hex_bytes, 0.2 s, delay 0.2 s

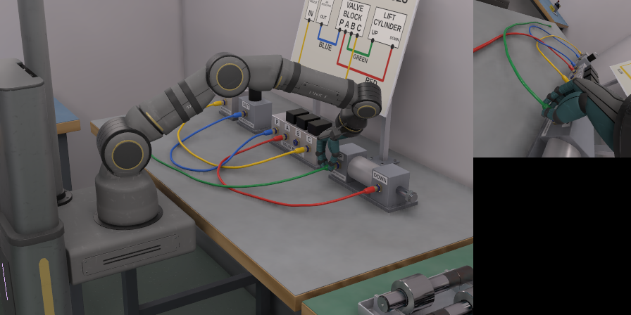R 212 703 1650, 1 100 0, -54 1 84, 7, tips 13 31 104, 21 50 106, 6 51 106. Base. Camera 1617, 0 38 92, 100 1 0

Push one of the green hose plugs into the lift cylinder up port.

8058027FD8008008009E48087E57FE7EA80C8007F780C7FF800800800
